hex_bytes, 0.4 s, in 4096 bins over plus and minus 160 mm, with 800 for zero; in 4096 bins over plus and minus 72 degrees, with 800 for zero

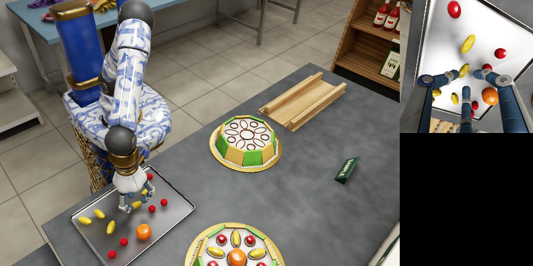R -186 777 525, 0 100 0, 62 0 -79, 33, tips 0 -25 147, 21 12 147, -21 12 147. Base. Camera 1675, 1 69 73, 100 -1 0

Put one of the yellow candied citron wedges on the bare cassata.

8007EF83C80B80981CC53800800800800800800800800800800800800
